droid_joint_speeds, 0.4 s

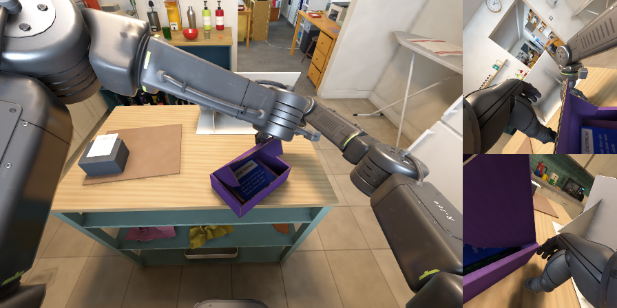R joints 72 23 -74 42 113 -68 -56, 638 -134 916, -17 13 -98, 41 91 5, 48, tips 13 9 104, 18 69 105, 3 70 105, -11 70 102, -23 72 92. L joints 121 2 -112 103 59 -74 99, 520 -91 1108, 32 8 -94, -94 18 -30, 67, tips 12 1 105, 18 -79 105, 3 -78 105, -11 -79 102, -23 -80 90. Torso joints 744. Base. Head 0 47. Camera 135 -1 1414, 68 0 -73, 0 -100 0

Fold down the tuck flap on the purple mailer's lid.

[0.00, -0.05, 0.00, -0.02, 0.01, -0.06, -0.08, 0.41, 0.000, 0.000, 0.000, 0.000, 0.000, 0.000, 0.000, 0.000, 0.000, 0.000, 0.000, 0.000, 0.000, 0.000, 0.000, 0.03, -0.03, -0.02, -0.04, 0.11, 0.04, -0.06, 0.16, 0.000, 0.000, 0.000, 0.000, 0.000, 0.000, 0.000, 0.000, 0.000, 0.000, 0.000, 0.000, 0.000, 0.000, 0.000, 0.002, 0.000, 0.000, 0.000, 0.00, 0.00]
